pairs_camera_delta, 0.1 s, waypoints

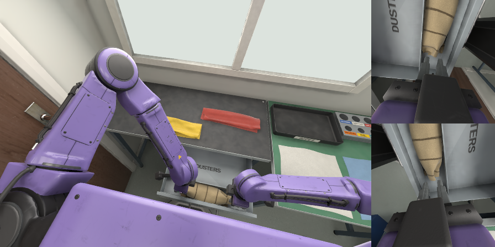R 195 303 633, -1 56 83, 23 -80 55, 23. L -10 265 659, -1 56 83, -22 81 -54, 20. Base. Head 12 58. Camera 1477, 0 -53 -85

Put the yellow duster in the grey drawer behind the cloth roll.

R: position x=+0 y=-1 z=-1 rotation rx=-0.1 ry=+0.1 rz=-0.1 | L: position x=+0 y=-1 z=-1 rotation rx=+0.0 ry=-0.1 rz=+0.1 | base forward=+0 left=+0 turn_left=+0.0 | head pan=-0.4 tilt=-0.2
